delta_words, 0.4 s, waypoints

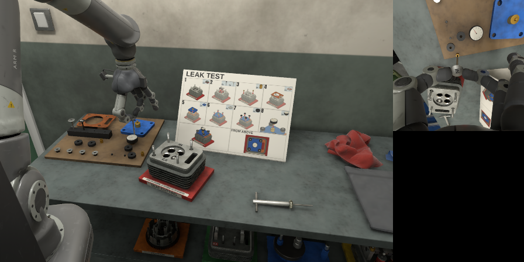R -218 454 845, 0 100 1, 39 -1 92, 17, tips 0 -24 158, 30 101 174, 0 17 160, -30 101 173. Base. Camera 622, 0 52 86, 100 0 0

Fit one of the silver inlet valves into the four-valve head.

R right 136 up 6 near 90 tipaway 0 close 14t500502499i500500500m500496498r500500500 B500500500
